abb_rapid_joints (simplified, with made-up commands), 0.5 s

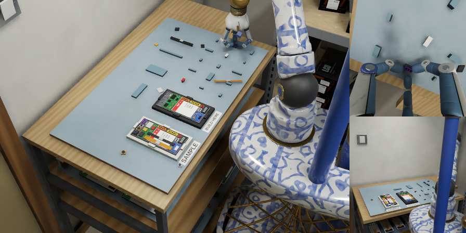R joints 55 34 4 101 -3 44 -41, 356 -368 25, 0 0 -100, 99 -13 0, 21, tips 0 -19 132, 16 9 132, -16 9 132. Torso joints 486. Base. Camera -15 966 1120, 29 -61 -74, -91 -40 -3
MoveAbsJ [54.5,34.5,4.1,101.4,-3.1,44.2,-41.3], v10, fine, tool0;
g_MoveTo 21.3;
Set_thumb [0.0,-18.8,132.1];
Set_index [16.1,9.2,132.0];
Set_middle [-16.1,9.4,132.0];
Set_torso [485.7];
Set_base [0.0,0.0,0.0];

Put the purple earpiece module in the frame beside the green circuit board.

MoveAbsJ [54.5,34.9,4.1,101.5,-3.1,43.6,-41.3], v10, fine, tool0;
g_MoveTo 11.3;
Set_thumb [0.0,-14.8,131.7];
Set_index [12.2,6.7,131.8];
Set_middle [-12.0,6.8,131.8];
Set_base [0.0,0.1,0.0];
